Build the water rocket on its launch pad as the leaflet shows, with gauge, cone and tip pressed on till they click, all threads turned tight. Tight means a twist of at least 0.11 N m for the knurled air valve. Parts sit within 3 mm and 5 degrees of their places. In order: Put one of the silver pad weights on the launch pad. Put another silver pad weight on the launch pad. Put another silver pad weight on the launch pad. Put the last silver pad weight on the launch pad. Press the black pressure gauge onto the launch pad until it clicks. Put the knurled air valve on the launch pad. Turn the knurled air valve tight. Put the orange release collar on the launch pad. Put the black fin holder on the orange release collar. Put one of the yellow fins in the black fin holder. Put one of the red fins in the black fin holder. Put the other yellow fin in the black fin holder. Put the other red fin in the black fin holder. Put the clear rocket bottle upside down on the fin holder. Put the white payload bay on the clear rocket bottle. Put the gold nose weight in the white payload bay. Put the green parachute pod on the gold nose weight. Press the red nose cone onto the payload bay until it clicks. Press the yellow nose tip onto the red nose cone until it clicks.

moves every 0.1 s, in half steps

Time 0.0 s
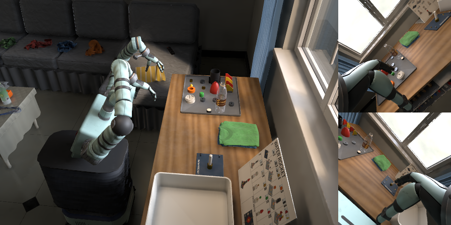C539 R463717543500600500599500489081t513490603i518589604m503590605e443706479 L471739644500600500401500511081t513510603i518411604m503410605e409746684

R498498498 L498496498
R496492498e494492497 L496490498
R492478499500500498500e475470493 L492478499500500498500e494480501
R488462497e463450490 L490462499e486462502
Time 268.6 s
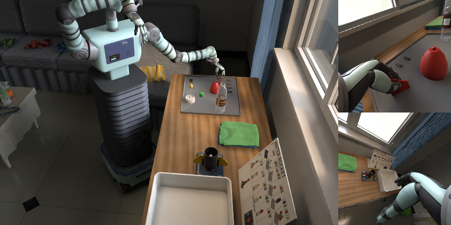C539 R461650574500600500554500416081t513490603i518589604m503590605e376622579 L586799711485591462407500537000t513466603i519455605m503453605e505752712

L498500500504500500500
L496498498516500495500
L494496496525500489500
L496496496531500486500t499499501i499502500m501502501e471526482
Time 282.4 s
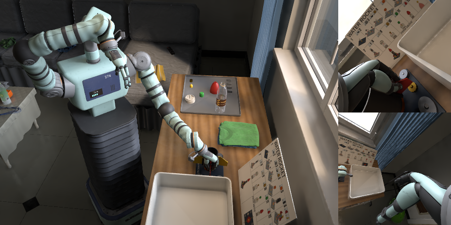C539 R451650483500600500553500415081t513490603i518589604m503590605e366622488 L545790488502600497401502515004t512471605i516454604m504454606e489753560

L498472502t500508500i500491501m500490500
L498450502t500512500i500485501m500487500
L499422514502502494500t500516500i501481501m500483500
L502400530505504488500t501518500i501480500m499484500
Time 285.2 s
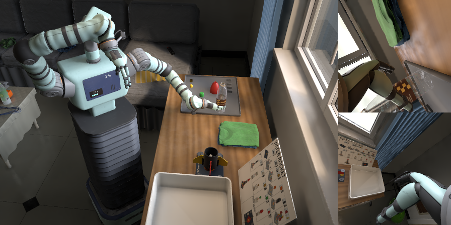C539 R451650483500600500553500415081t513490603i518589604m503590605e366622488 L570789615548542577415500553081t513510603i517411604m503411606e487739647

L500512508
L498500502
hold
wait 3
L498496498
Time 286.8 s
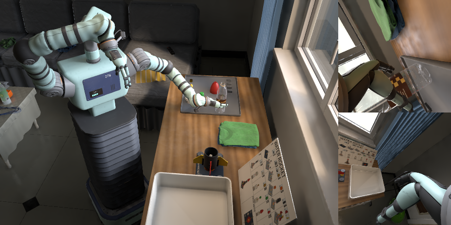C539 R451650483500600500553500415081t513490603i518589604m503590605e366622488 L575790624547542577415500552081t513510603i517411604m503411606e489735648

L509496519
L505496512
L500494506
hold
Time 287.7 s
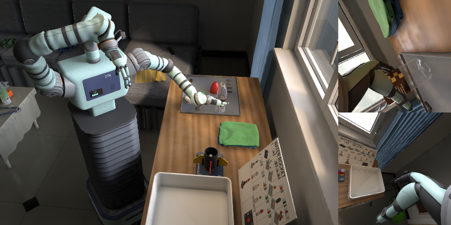C539 R451650483500600500553500415081t513490603i518589604m503590605e366622488 L577790627547542577415500552078t513507604i517417605m503416605e489734649

Lt500488501i500512500m500511500
Li500504500m500505500
Lt500494499i500505500m500505500
Lt500499499i500501500m500501500
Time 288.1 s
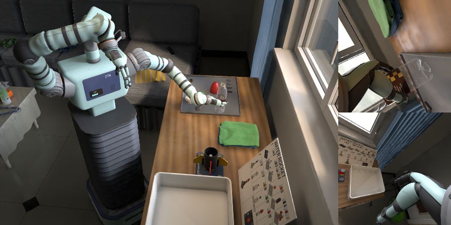C539 R451650483500600500553500415081t513490603i518589604m503590605e366622488 L577790627547542577415500552060t513496605i517424605m504424605e489734649

Lt500504500i500504500m500502500
Lt500502501i500504500m500502500
Lt500499500i500506500m500504500
Lt500497500
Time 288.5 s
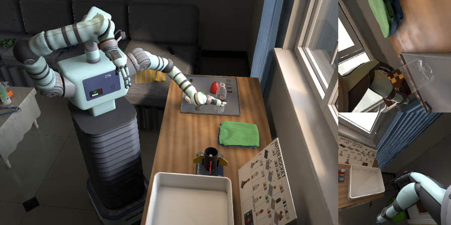C539 R451650483500600500553500415081t513490603i518589604m503590605e366622488 L577790627547542577415500552059t513499605i517428605m504427605e489734649

hold
Lt500496500
L498492500i500503500m500502500
L498472500e505484510
L496446496502502500500t500496500i500504500e505470518
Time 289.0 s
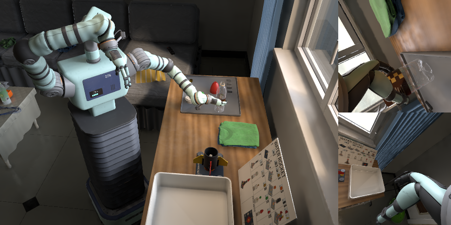C539 R451650483500600500553500415081t513490603i518589604m503590605e366623488 L577787627547543577415500552058t513499605i517429605m504428605e490732650

L491420479516506503500e511462517
L487404457531514508500t500495500i500504500e523458511
L482414439545520511500e534466496
L478430425555524513500i500504500m500502500e541478482
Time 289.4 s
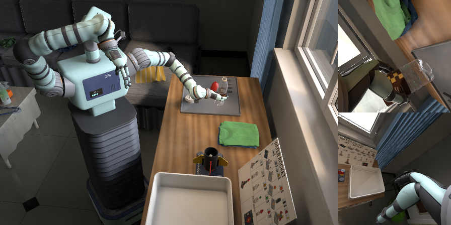C539 R451650483500600500553500415081t513490603i518589604m503590605e366622488 L575769618554529579421484559057t513498605i518429605m504429606e494724652

L477444419561526510500e542490471
L477456421560526506500e542496465
L475460423560526502500e540502462
L475464423560526500500e538504460
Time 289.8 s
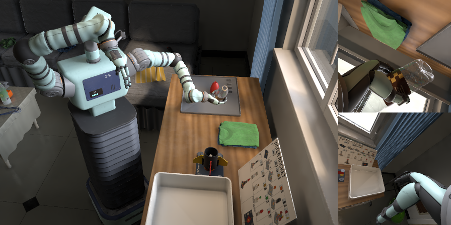C539 R451650483500600500553500415081t513490603i518589604m503590605e366622488 L571758600568496573435452559056t513498605i518430605m504429606e503722646

L475468423560526498500e536506458
L476470425560526494500e532506458
L476472425560526490500e531506456
L478474427557526489500
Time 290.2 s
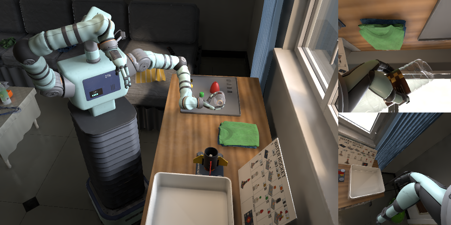C539 R451650483500600500553500415081t513490603i518589604m503590605e366622488 L566751582580464548443430543056t513498605i518430605m504429606e510723636

L480476427557526487500t500494500m500502499
L480476427557526483500
L480478429555526481500
L480480429555526479500
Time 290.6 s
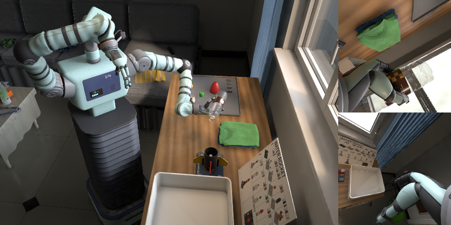C539 R451650483500600500553500415081t513490603i518589604m503590605e366622488 L562746564580440511440423521055t513498604i518430605m504429605e516723627

L480480429555528475500
L482478429552528471500
L482480429550526469500t501496501i500504500m500502500
L482482427548528467500
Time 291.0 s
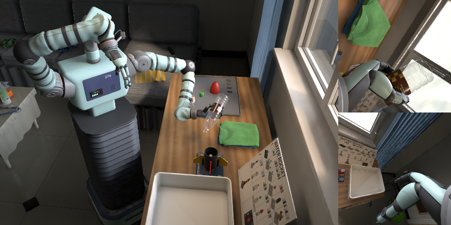C539 R451650483500600500553500415081t513490603i518589604m503590605e366622488 L557742547563429470426433505055t513498605i518430605m504429605e521720619

L484480427548528465500
L484480427546528461500t500494500e524466461
L484482427544528459500
L486482427544526457500
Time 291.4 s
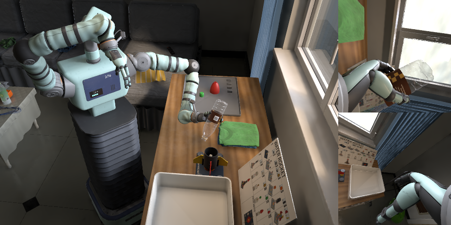C539 R451650483500600500553500415081t513490603i518589604m503590605e366622488 L553739529532431435410456502055t513498605i518430605m504430605e526714610

L486484425541526455500
L486486425537528456500
L486488431532526458500
L489492443526522462500
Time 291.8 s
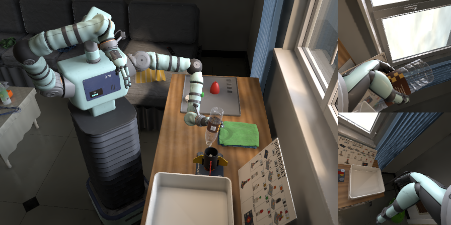C539 R451650483500600500553500415081t513490603i518589604m503590605e366622488 L549737512496448415401488512055t513498605i518430605m504430605e529709602

L490502461519516475500
L493510476511508485500
L495506490506504494500
hold
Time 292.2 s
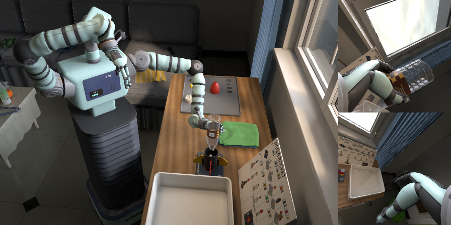C539 R451650483500600500553500415081t513490603i518589604m503590605e366622488 L547739506483457411402500519055t513498605i518430605m504430605e529708598

L498496500
hold
hold
L498500500498500500500
L498504500494500502500
